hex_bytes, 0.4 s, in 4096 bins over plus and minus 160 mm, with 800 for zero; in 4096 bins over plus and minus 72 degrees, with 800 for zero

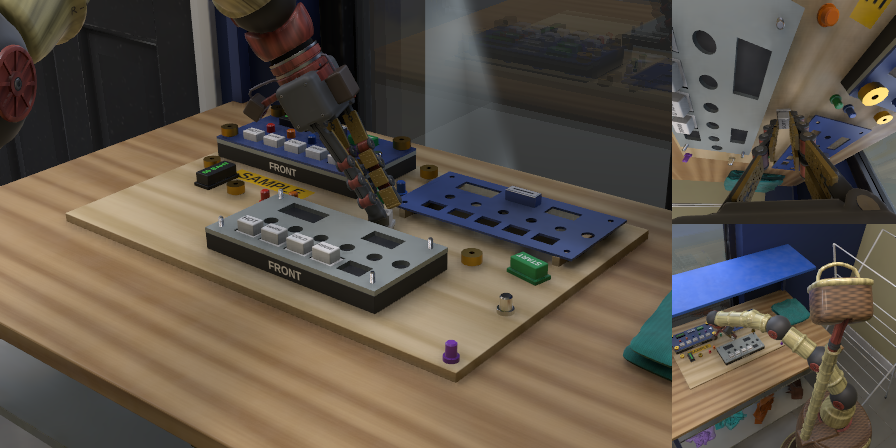R 30 537 1214, 46 88 -14, 31 -1 95, 17. Base. Camera 589, -1 42 91, 100 3 0

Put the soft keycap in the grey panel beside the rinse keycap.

7AC6FA5F87BE8AF5CDEA5800800800
